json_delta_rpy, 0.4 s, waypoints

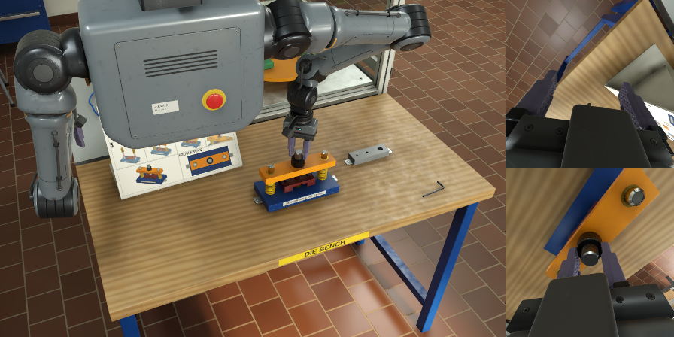R 220 -375 156, 0 0 -100, -58 -81 0, 34. L 380 300 195, 0 0 -100, 63 -77 0, 94. Base. Camera -938 119 1144, 73 -22 -64, -29 -96 0

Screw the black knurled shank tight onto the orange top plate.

{"right": {"position": {"x": -0.1, "y": 0.0, "z": 11.0}, "rotation": {"roll": 0.0, "pitch": 0.0, "yaw": -0.1}, "grip": 0.34}, "left": {"position": {"x": 0.0, "y": -0.2, "z": 0.1}}}
